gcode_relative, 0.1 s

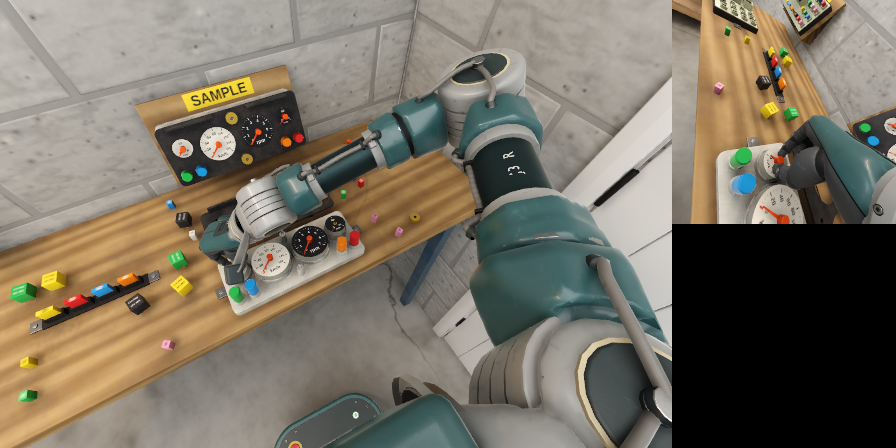R 455 37 61, 1 0 -100, 59 80 1, 2, tips 15 34 125, 16 58 126, 7 44 69, -10 41 60, -22 40 55. Base. Camera 119 -34 598, 51 -24 -82, -43 -90 0

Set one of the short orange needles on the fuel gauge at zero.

G91 G1 X0.0 Y0.0 Z0.0 A0.0 B0.0 C0.0 S3.9
M100 (index) -0.1 0.9 0.1
